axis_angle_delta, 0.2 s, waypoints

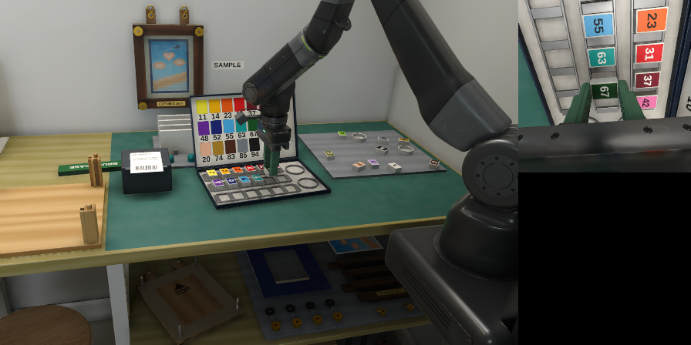R 546 266 845, 0 0 -100, 99 11 0, 33. Base. Camera -512 598 1382, 86 -25 -45, -25 -97 5

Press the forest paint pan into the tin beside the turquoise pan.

position: 0.0 -0.1 0.0; gripper: 0.1
base: 0.0 0.0 0.0
